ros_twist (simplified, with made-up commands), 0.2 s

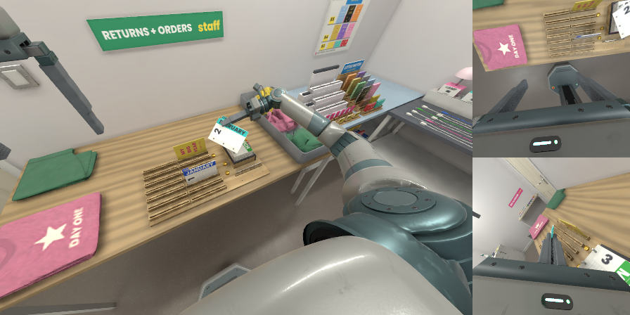R 659 -255 1040, 19 93 -32, 47 -37 -80, 2. L 461 154 1279, 0 0 -100, 0 -100 0, 128. Base. Camera 125 -38 1463, 59 -31 -75, -46 -89 0

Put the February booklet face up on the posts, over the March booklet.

right_twist: {linear: {x: 0.035, y: -0.087, z: -0.074}, angular: {x: 0.31, y: 0.34, z: -0.53}}
right_gripper: {position: 0.000}
left_twist: {linear: {x: 0.000, y: 0.000, z: 0.000}, angular: {x: 0.00, y: 0.00, z: 0.00}}
left_gripper: {position: 0.128}
cmd_vel: {linear: {x: 0.000, y: 0.000}, angular: {z: 0.00}}
